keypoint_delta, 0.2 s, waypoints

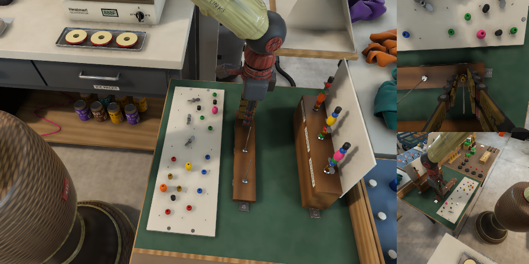R 131 625 483, 0 100 0, 11 0 99, 21. Camera 665, 0 82 57, 100 1 0

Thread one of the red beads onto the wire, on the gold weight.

R499499500501501496502501505
